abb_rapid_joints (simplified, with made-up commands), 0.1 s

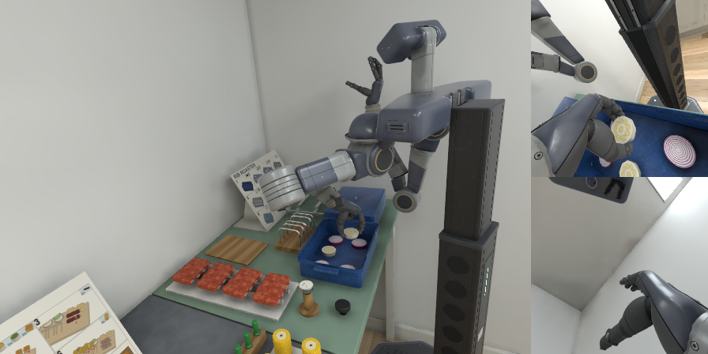R joints -34 19 24 132 -8 25 13, 334 -154 630, 66 14 74, -69 -27 67, 96, tips 15 -12 123, 21 106 124, 4 106 125, -13 107 122, -28 104 102. L joints 76 88 -121 133 103 -52 -72, 196 150 117, 0 0 -100, 41 91 0, 45, tips 15 -13 125, 24 -74 126, 6 -73 125, -10 -43 56, -22 -42 51. Torso joints 684. Base. Camera -374 971 694, 73 -60 -33, -66 -74 -13
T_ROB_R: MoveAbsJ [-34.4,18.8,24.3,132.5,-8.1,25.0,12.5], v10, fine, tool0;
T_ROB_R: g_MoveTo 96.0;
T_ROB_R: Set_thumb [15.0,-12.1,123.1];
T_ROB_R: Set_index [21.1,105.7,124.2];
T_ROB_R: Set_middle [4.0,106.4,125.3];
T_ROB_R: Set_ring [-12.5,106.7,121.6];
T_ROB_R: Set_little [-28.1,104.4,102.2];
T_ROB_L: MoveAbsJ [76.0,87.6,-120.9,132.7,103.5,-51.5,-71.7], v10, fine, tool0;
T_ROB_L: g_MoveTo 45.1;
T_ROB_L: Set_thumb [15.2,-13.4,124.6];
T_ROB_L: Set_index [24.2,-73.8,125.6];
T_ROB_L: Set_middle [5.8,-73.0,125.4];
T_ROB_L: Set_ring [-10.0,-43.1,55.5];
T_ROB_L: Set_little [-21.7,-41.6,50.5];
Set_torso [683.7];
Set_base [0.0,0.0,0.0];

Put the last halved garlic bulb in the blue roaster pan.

T_ROB_R: MoveAbsJ [-34.5,18.7,24.4,132.5,-8.0,25.2,12.5], v20, fine, tool0;
T_ROB_R: Set_thumb [14.9,-12.0,123.1];
T_ROB_R: Set_index [21.1,105.6,124.3];
T_ROB_R: Set_ring [-12.6,106.7,121.6];
T_ROB_L: MoveAbsJ [74.4,84.3,-126.8,130.3,98.5,-48.7,-72.5], v300, fine, tool0;
T_ROB_L: g_MoveTo 30.4;
T_ROB_L: Set_thumb [16.1,-28.7,122.6];
T_ROB_L: Set_index [23.5,-67.0,124.6];
T_ROB_L: Set_middle [6.4,-64.5,123.5];
T_ROB_L: Set_ring [-10.1,-43.4,55.3];
T_ROB_L: Set_little [-21.1,-40.7,51.1];
Set_base [0.2,-0.1,0.0];
